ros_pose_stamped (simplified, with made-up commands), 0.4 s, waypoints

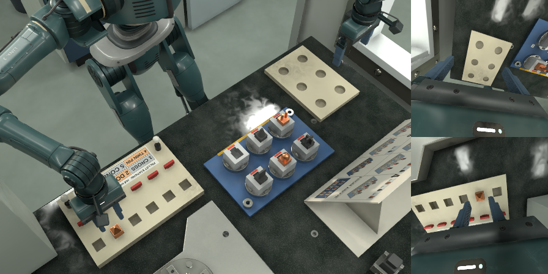R 438 -474 104, 17 -3 -99, -12 -99 1, 40. L 562 302 184, 0 0 -100, -8 -100 0, 110. Base. Camera 887 -568 1085, -39 36 -85, 71 71 -2
right_pose: {position: {x: 0.4378, y: -0.4735, z: 0.1038}, orientation: {x: 0.995, y: -0.062, z: 0.084, w: 0.010}}
right_gripper: {position: 0.0399}
left_pose: {position: {x: 0.5620, y: 0.3021, z: 0.1841}, orientation: {x: -0.999, y: 0.038, z: 0.001, w: 0.002}}
left_gripper: {position: 0.1100}
base: {forward: 0.0000, left: 0.0000, turn_left: 0.000}

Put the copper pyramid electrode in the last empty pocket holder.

right_pose: {position: {x: 0.4398, y: -0.4721, z: 0.0419}, orientation: {x: 0.994, y: -0.062, z: 0.084, w: 0.010}}
left_pose: {position: {x: 0.5620, y: 0.3021, z: 0.1840}, orientation: {x: -0.999, y: 0.039, z: 0.001, w: 0.003}}
base: {forward: 0.0000, left: -0.0001, turn_left: 0.000}
